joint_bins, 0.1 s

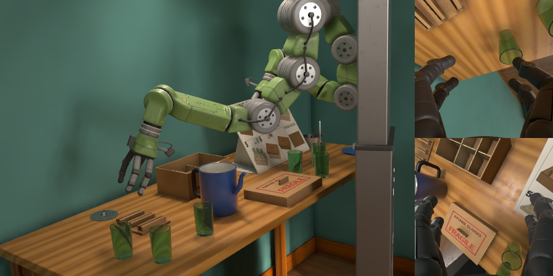R joints 13 -37 25 136 164 131 -145, 338 -127 234, 35 43 -83, 19 -90 -39, 126, tips 18 -74 147, 18 74 147, -18 74 147, -18 -74 147. L joints 36 6 29 77 30 -104 -53, 515 532 178, 32 29 -90, -66 75 1, 80, tips 18 48 147, 18 -48 146, -18 -48 147, -18 48 147. Torso joints 826. Base. Camera -213 1800 640, 35 -91 -23, -94 -34 -7

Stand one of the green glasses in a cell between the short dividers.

128 128 128 128 128 128 128 255 128 128 128 128 128 128 128 128 128 128 128 128 134 138 122 117 123 139 125 163 128 128 128 128 128 128 128 128 128 128 128 128 128 128 128 128
